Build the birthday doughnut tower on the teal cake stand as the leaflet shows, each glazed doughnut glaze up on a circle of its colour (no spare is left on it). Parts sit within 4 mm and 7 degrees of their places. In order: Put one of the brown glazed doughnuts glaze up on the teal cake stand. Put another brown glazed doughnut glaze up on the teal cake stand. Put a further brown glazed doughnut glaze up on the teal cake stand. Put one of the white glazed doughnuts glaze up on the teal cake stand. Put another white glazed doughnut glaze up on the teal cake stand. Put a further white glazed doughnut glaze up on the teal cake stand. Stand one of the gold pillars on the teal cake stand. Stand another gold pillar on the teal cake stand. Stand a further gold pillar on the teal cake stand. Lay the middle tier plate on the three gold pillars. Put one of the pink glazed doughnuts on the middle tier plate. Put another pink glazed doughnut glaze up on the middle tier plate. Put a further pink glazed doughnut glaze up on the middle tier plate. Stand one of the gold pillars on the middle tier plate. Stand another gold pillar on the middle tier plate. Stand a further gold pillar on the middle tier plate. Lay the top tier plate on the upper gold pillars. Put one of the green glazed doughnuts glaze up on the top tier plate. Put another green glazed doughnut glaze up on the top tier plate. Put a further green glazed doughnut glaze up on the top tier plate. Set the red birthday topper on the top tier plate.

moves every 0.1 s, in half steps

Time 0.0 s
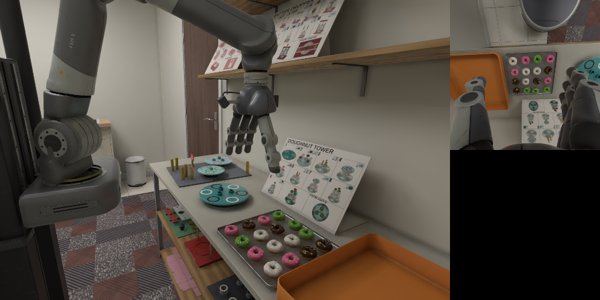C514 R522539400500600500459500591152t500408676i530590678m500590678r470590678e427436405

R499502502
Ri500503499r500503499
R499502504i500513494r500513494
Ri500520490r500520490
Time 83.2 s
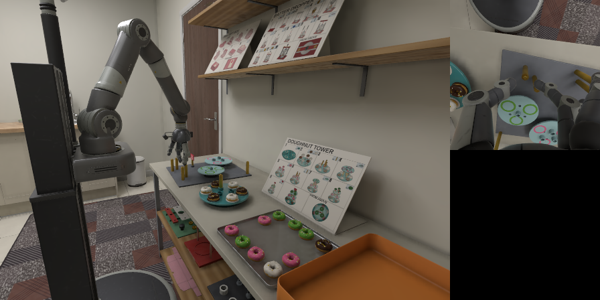C514 R442590558500600499444500583035t500470675i530625657m500529678r470623659e410444507

R498516499
R497534500503502500500
R499546502
R499550502
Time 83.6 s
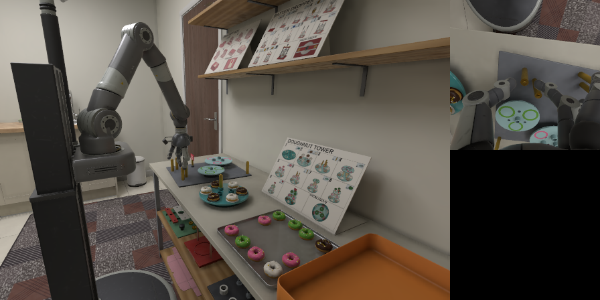C514 R442597558500600500445500584035t500470675i530625657m500529678r470623659e412446511

R500544500
R500534500
R500520500
R500508500
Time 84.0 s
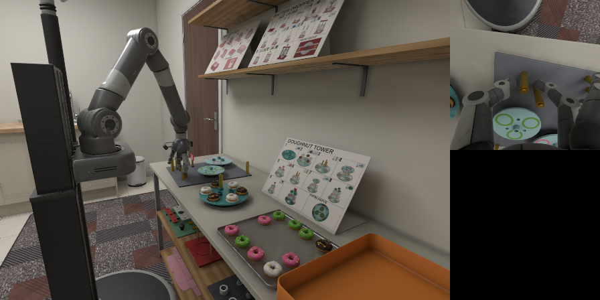C514 R442603559500600501445499584035t500470675i530625657m500529678r470623659e415450515

hold
hold
Rt500503500m500496500r500502498
Rt500511500m500488500
hold
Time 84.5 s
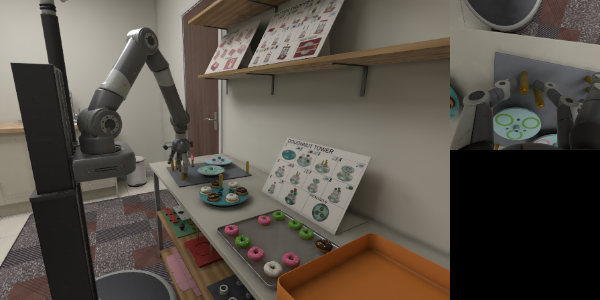C514 R442603559500600501445499584029t500473675i530625657m500525678r470622659e415450515

Rt500511500m500489500
Rt500502500i500499501m500496499
Rt500504499i500495504m500492497r500500499
Rt500507497i500493506m500487494r500496503
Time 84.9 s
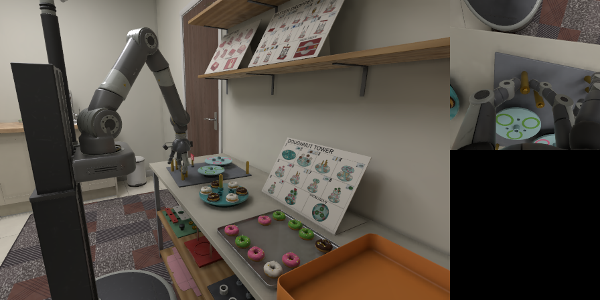C514 R442603558500600501445499584015t500479676i530623658m500517678r470621660e415450515

Rt500508496i500492506m500487494r500493506
Rt500510497i500492506m500486495r500493505
Rt500509497i500492506r500495503
R500500500i500492505r500496503
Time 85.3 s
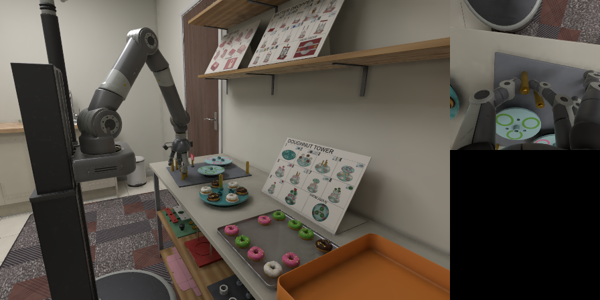C514 R442603558500600501445499584013t500480675i530614665m500516678r470611668e415450515

R500486500i500492505r500493504
R501470498i500492505r500493504
R507452490i500492505r500496502
R517442481i500492505r500495502
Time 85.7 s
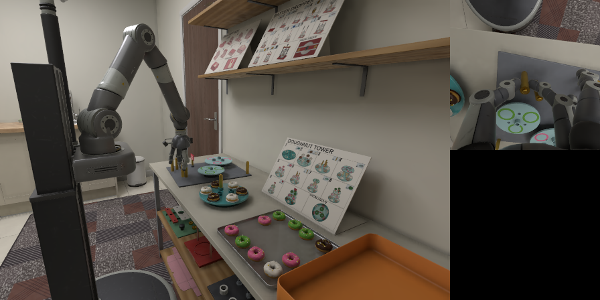C514 R442598558500600501445499583013t500480675i530605671m500516678r470604672e413447510

R535444461i500492504r500495503
R550452442
R560464432500500503500i500496502r500495502
R565472429i500497501r500498501
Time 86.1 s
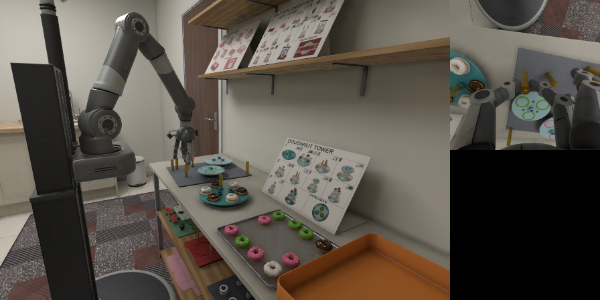C514 R453585546499600502445498583013t500480675i530596676m500516678r470599675e412441498

R567480426
R567486426500500500500r500497501e504492468
R567492426502500501500r500498501e508496473
R567494426e514498475
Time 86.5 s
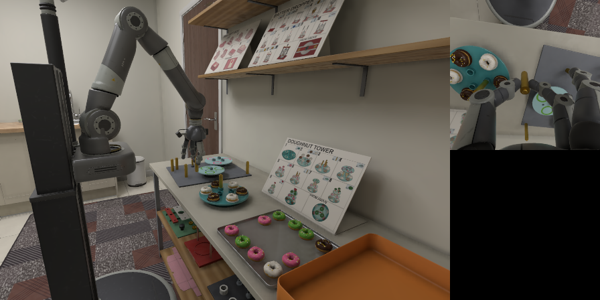C514 R466581532499600503445497583013t500480675i530594676m500516678r470596676e414440490

R569498424500502500500r500499500
R567500426
R566504424500500500500
R566508424
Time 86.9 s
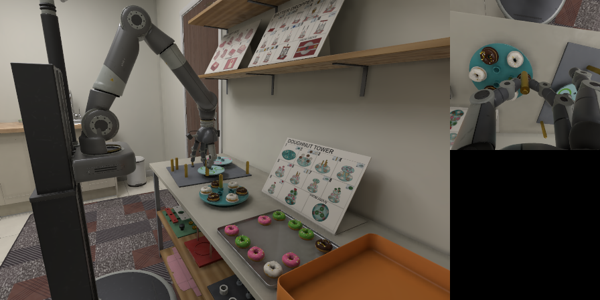C514 R482580513498600504445496583013t500480675i530594676m500516678r470594676e421441486

R563514428502500501500
R559520437
R543528455
R524532473
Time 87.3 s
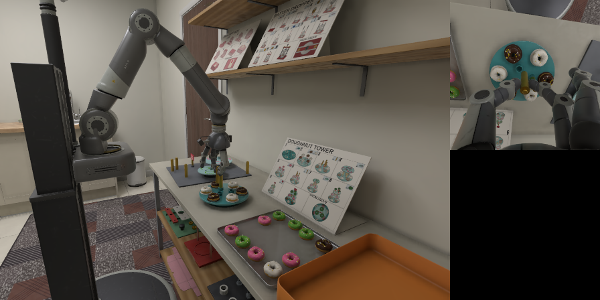C514 R494584499497600505445494583013t500480675i530594676m500516678r470594676e430445483

R509534489500500497500
R501532498
R500520500
hold
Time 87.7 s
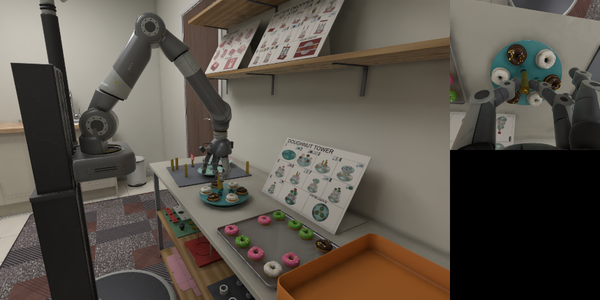C514 R496590498497600505445495583013t500480675i530594676m500516678r470594676e435447483

hold
R500508500
R501514498
R501516498
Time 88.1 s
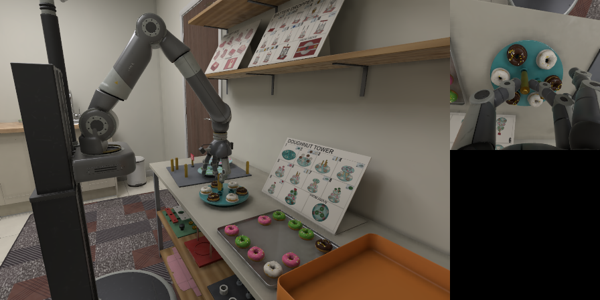C514 R496592498498600504445495583013t500480675i530594676m500516678r470594676e436448483

R500516500
R500516500
R498514499
hold
